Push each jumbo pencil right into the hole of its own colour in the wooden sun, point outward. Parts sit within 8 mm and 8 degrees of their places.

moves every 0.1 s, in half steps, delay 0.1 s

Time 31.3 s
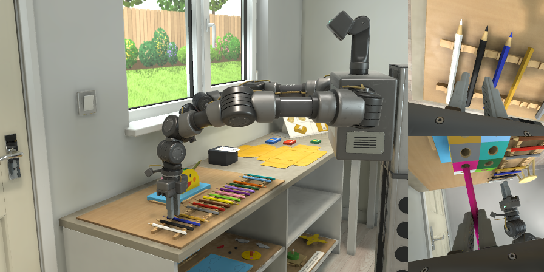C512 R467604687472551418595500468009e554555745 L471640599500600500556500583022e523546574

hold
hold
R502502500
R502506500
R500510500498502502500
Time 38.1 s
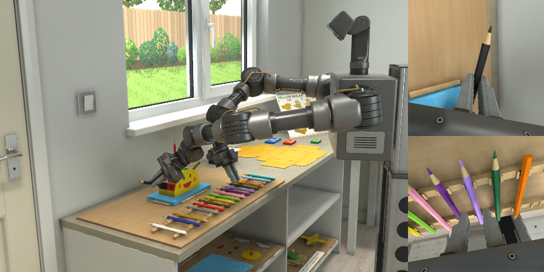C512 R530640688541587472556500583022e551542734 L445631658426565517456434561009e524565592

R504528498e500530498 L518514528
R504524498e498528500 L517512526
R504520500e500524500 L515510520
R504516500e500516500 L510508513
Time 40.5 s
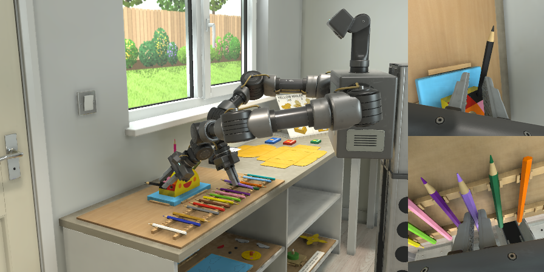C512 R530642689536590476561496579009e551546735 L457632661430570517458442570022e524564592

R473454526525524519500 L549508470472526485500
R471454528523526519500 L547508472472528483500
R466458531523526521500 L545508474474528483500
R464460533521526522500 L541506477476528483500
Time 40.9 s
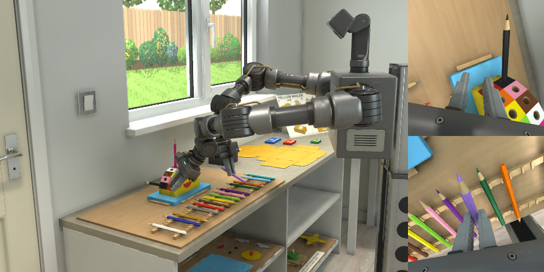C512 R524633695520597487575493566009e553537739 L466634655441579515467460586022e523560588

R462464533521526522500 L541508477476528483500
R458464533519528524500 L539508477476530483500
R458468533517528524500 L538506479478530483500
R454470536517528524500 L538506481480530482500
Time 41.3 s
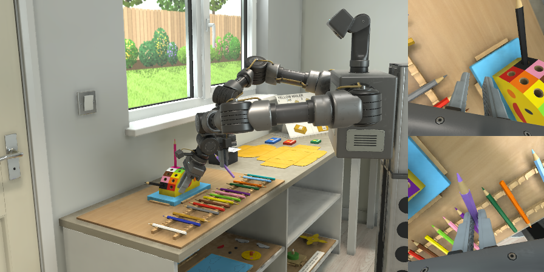C512 R516626701503600498586498550009e554530740 L474635651453587511482478596022e522556587

R454474534515528524500e503478496 L536506483480532482500e497478504
R454476532515528526500e503478494 L534508484482532482500
R454480532514528529500e503482496 L534506484482532482500
R454482532512526529500 L534506484484532482500
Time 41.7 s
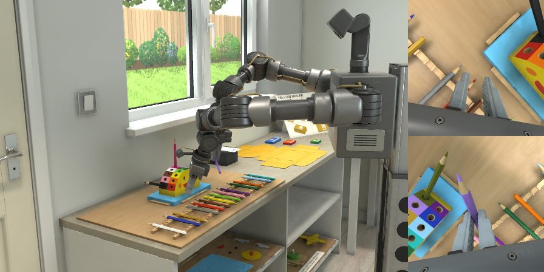C512 R507621708487599509594509533009e555525740 L481637647466594508502492600022e522552587

R451484530510526529500 L534506484486534482500
R453488528510526529500 L532506484487534479500
R453492524510526529500 L532506484487534479500
R454496520508526531500 L532506484490534481500
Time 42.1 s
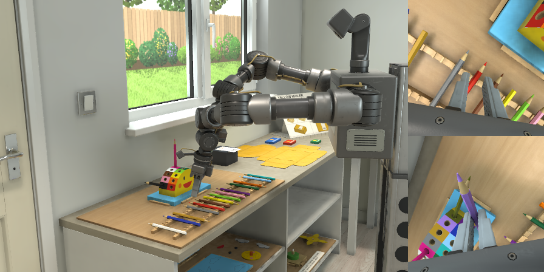C512 R498618714470593520595526517009e555524739 L488638644480598505524500597022e522550587

R456498518506524532500 L534508482490534481500
R460502515506524532500 L534506482492534481500e500484504
R463504513504522532500 L532506484494532481500e501474510
R469506508503518528500 L528504484494528483500e499480506
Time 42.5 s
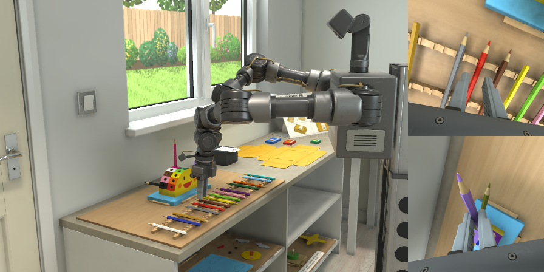C512 R489618717456585530589546503009e554527736 L495639641493600502547502588022e522549588

R478506499502510518500 L519502490497518488500
R489510491
R493510489
R495510491500500500500
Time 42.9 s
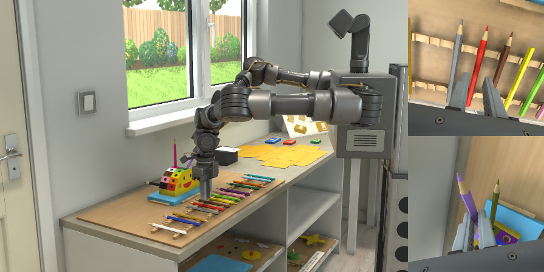C512 R485620717449579534584555498009e552531733 L498640639500600500556500583022e522546589

R495508493
R495506493
R497504494
hold
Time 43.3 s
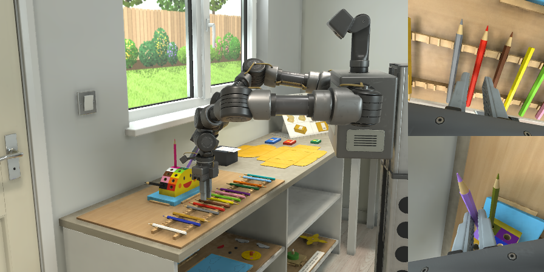C512 R484621715449579534584555498009e551532731 L498640639500600500556500583022e522546589

hold
hold
R495508495 L500514500
R492514487 L500526500
R487520479 L500532500
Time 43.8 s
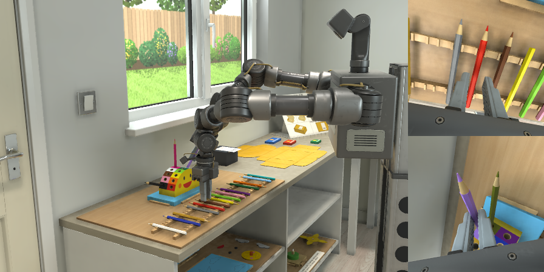C512 R484622715449579534584555498009e551533730 L498641639500600500556500583022e522547589

R485522478 L498528500
R485520480 L500526500
R490516483 L500520500
R493510489 L500514500
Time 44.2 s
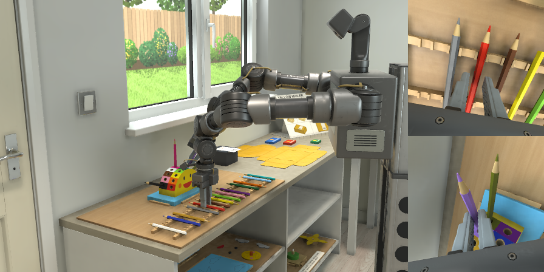C512 R481626711449579534584555498009e549537726 L498647639500600500556500583022e522551590

R495506495 L500510500
L500506500
hold
hold
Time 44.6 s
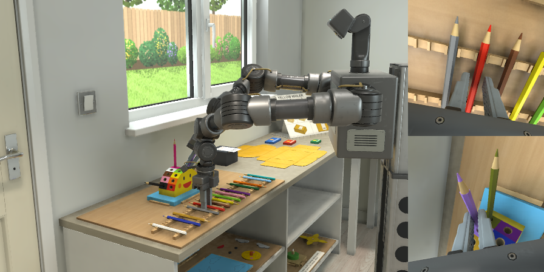C512 R480626710449579534583555498009e549538724 L498649639500600500556500583022e523552590

R498506498500500500513 L498500500500500500478
hold
L498502500
hold
R502498500 L500502498
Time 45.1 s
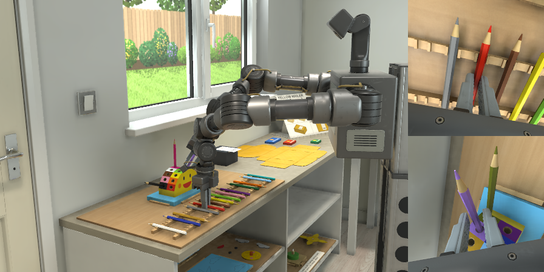C512 R480627709449579534583555498022e549539724 L498648639500600500556500583009e523552590

hold
R500498500
hold
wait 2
R507488493 L500494500
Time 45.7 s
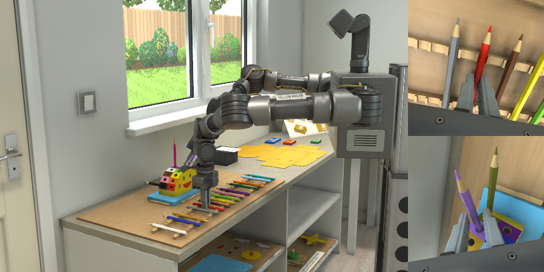C512 R480627709449579534583555498022e549538724 L498648639500600500556500583009e523552590

R516478486500500498500e501478494 L500484500500498502500
R526482479499494490500e503472496 L492470499503490508500
R533494476498486480500 L482460498504478514500
R539506475497480472500 L470456500506470517500
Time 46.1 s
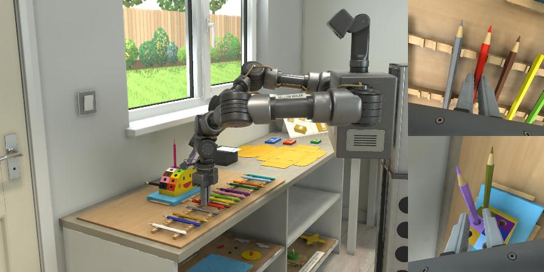C512 R484624707451581533586551500022e549535723 L496645639497600501552501585009e522550589

R539510475496478468500 L462458501506468517500
R541512473494476467500 L460464501508466519500
R541510471494474467500 L456466503510464519500
R541510473492474469500 L454472504512466519500
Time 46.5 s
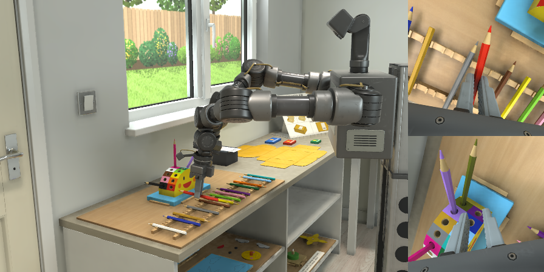C512 R492626701466591523594532512022e550533725 L489637639484599504531501595009e522547585

R541512475490474471500 L450476506512466519500
R539514475488474471500 L450480506513466521500
R539514475488474471500 L449482508515466520500
R537514475489474473500 L449486508516468518500
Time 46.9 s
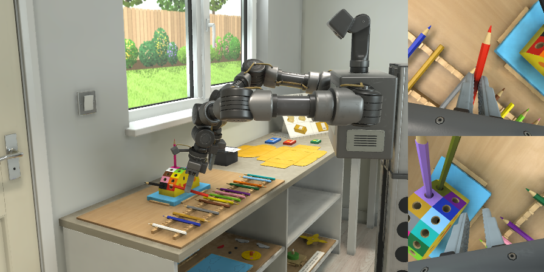C512 R500628696481598512595514528022e550533727 L479632640470595507508495600009e522546583

R537514475487472473500 L449490508518468518500
R537514477485472474500 L449492510518468518500
R538514479485472474500 L449494512518468518500
R537514477483472476500 L451496514520470518500
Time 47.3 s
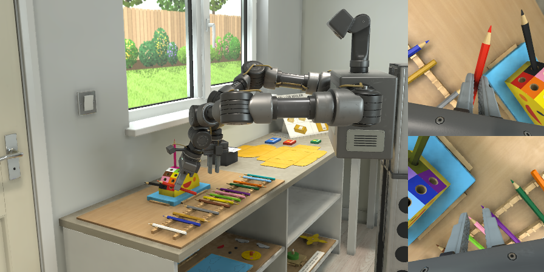C512 R507631691498600501589501545022e550535727 L469630642457590510487483598009e522548582

R535516477483474476500e498510496 L453498512522470517500
R533516478481474478500 L457498511524472517500
R533516478479472478500 L459500511524472517500
R532514478477472479500 L463500513524472517500
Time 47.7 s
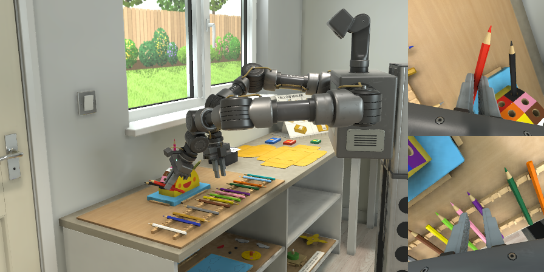C512 R514634687515598490579494561022e550537727 L460630645445582513471466589009e522553582

R532516480477474479500 L466500514526472517500e502522500
R532516480477474481500 L470500516528474517500
R530516480475476481500 L476500515528476517500
R528514482476478483500 L483500512526478515500
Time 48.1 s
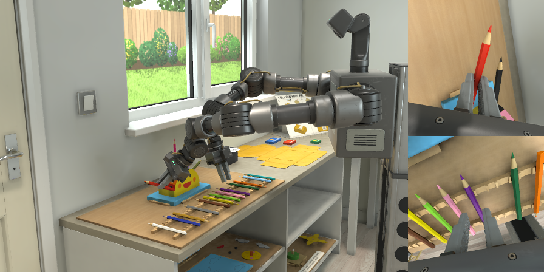C512 R520637683531593479565495576022e549541725 L453630648433573516460447575009e522557582

R522512485478480487500 L489498511524480513500
R515508490487486492500 L498500512515488508500
L506504515
L510506515
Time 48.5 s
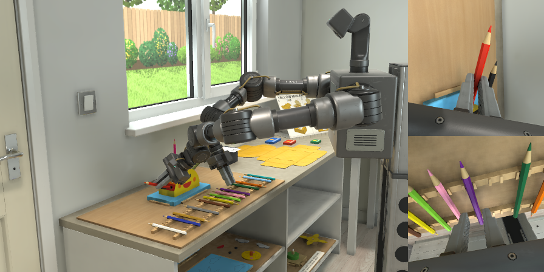C512 R524640680542587473555500583022e548546723 L451630650426566517456435562009e523562580

L508504513
L507504511
L505504507
L504504503
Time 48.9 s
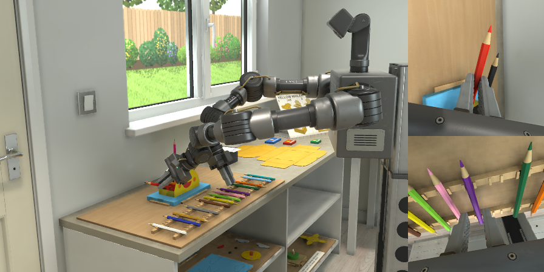C512 R524640680542587473555500583022e548546723 L453631652426565517456435562009e523563582

hold
hold
R502514500 L507504509
R506526497 L512508517
R508532497 L517512524
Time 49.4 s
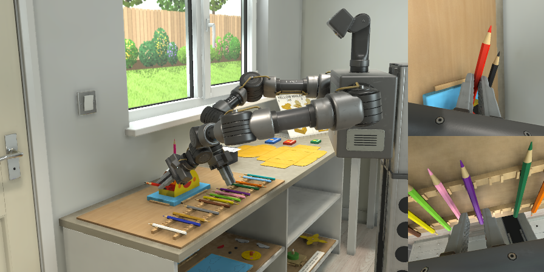C512 R524640680542587473555500583022e548547723 L454631653426565517456434562009e523564583

R506528497 L518514528
R504524498 L517512526
R504520498 L515510522
R504516500 L510506515
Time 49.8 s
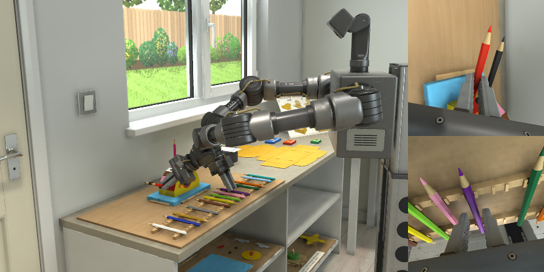C512 R525646680542587473555499583022e548551722 L457634658426565517456435562009e524566587

R502510500 L507504509
hold
R500502500
hold
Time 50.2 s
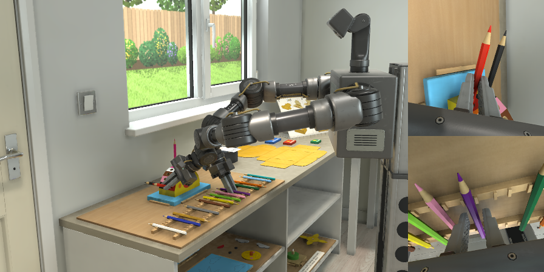C512 R526648679542587473555499583022e548553722 L458634659426565517456434562009e524567588

R500500500498500500478 L502502504500500498513
R500500500
L502502504
hold
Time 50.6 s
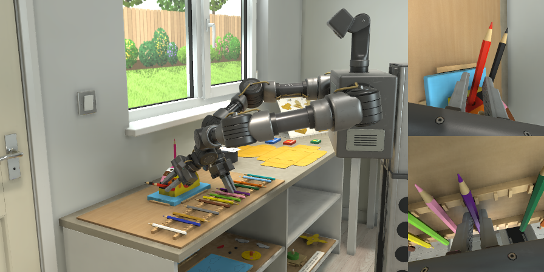C512 R526649679542587472555500583010e548553722 L458635660427566517456435562022e524567588

hold
hold
hold
hold
R500492500 L509488495
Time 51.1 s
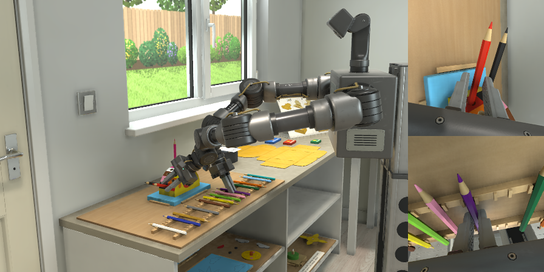C512 R526649679542587472555500583009e548553722 L458635660427566517456435562022e524567589

R500482502502502502500 L521478487500502500500
R495468509507508507500 L523482475492508497500
R492460517512516515500 L518496464483514492500
R487456526515520520500 L514508452474520487500e495472474
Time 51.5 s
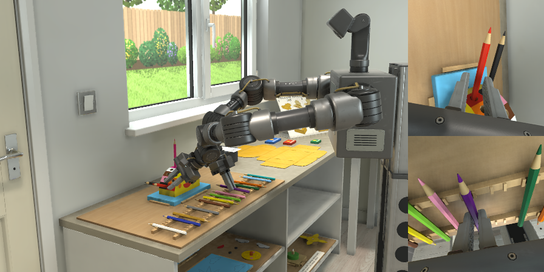C512 R525644680538589473558499581009e548550724 L461632656428567517457437565022e524565585

R484456532515524524500 L513512446472524483500e494468468
R480460535515526524500 L513510440472526483500e496468464
R478462537515526526500 L510508434474526483500e497468462
R478468537513526527500 L507508431474528483500e499472458
